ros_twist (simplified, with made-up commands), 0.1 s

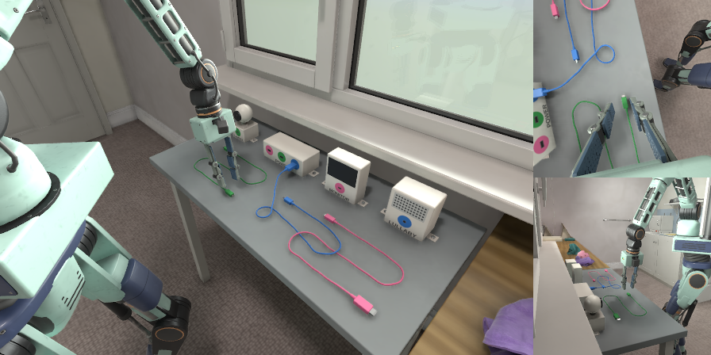R 286 356 63, 14 -15 -98, -71 -70 1, 36. Base. Camera 423 -321 578, -3 79 -61, 100 0 -5

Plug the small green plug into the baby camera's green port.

twist: {linear: {x: -0.006, y: -0.005, z: -0.012}, angular: {x: 0.00, y: 0.00, z: 0.00}}
gripper: {position: 0.036}
cmd_vel: {linear: {x: 0.000, y: 0.000}, angular: {z: 0.00}}
